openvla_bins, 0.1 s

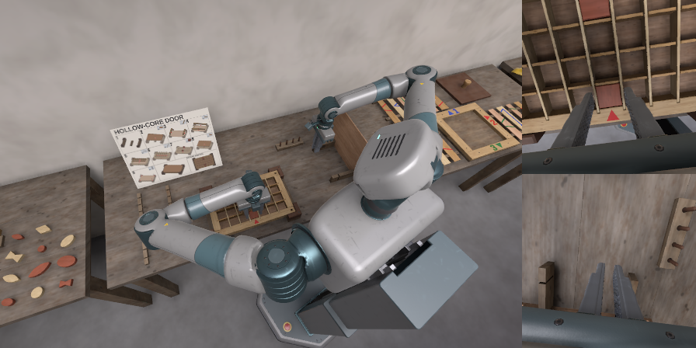R 263 -124 1209, -2 52 85, -33 -81 49, 14. L -33 170 1089, -1 52 85, 94 -28 18, 49. Base. Camera 1904, 2 -52 -85

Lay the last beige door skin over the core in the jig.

128 128 128 128 128 128 28 128 121 116 128 128 128 98 128 128 128
